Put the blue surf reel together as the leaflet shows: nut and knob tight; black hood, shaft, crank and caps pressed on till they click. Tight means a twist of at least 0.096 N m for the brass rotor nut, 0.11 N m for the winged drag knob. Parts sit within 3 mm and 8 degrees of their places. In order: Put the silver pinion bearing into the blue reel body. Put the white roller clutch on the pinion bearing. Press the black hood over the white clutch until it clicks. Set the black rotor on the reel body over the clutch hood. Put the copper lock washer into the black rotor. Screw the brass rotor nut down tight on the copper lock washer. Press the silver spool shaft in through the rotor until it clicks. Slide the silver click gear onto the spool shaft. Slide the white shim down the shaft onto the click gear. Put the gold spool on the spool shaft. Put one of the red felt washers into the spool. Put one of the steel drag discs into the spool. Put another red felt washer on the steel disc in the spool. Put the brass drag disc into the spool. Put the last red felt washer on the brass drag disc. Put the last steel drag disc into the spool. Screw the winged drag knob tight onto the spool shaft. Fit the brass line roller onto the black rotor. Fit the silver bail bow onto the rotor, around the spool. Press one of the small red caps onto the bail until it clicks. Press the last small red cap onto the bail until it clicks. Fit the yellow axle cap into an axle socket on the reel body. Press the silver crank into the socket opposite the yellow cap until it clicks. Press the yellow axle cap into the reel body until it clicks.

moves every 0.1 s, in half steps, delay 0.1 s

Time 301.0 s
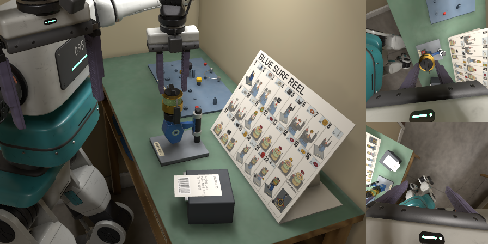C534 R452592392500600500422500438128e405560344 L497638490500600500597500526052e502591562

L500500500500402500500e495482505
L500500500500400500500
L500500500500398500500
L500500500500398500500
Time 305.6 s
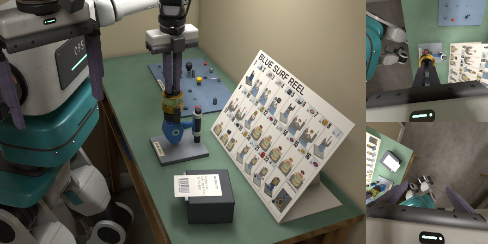C534 R451592392500600500422500438128e405560344 L497638490499600500597501526012e502591562

hold
L502500500500502498500
L500500500
hold
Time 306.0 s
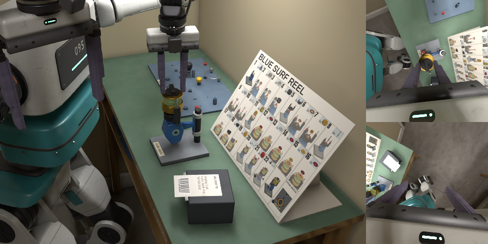C534 R452592392500600500422500438128e405560344 L497638490500600500598500517052e502592562

L498500500500492500500
L500500500500456500500
L500500500500418502500e495480505
L500500500500402502500
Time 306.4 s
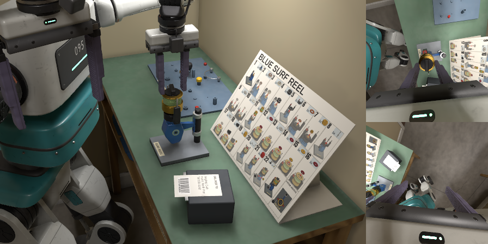C534 R452592392500600500422500438128e405560344 L497638490500600500587500549052e502590563

L500500500500398500500
L500500500500398498500
L500500500500400500500
L500500500500400500500e495482505
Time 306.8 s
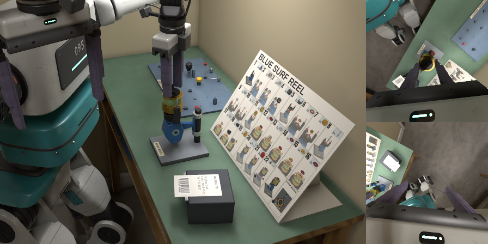C534 R452592392500600500422500438128e405560344 L497638490500600500528500596052e501587563

L500500500500398500500
L500500500500398500500
L500500500500400500500e495486505
L500500500500400500500
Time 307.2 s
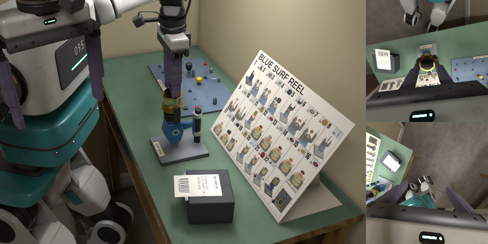C534 R452592392500600500422500438128e405560344 L497638490500600500460500592052e500584564

L500498500500398500500
L500500500500398500500e493480503
L500500500500400500500
L500500500500400500500
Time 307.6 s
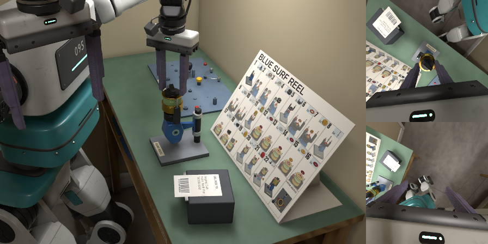C534 R452592392500600500422500438128e405560344 L497638490500600500404500528052e498580565

L500500500500406500500
L500500500500442500500e494486503
L500500500500480500500
hold
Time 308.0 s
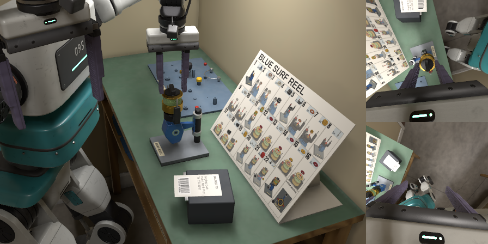C534 R452592392500600500422500438128e405560344 L497638490500600500402500482052e497577565

L500500500500502500460
L500500500500502500460
L498500500500500500460
hold
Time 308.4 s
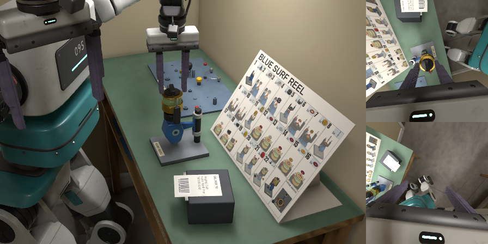C534 R452592392500600500422500438128e405560344 L497638490500600500402500482047e497577565

L500500500500500500460
L502500500500500500474
hold
hold
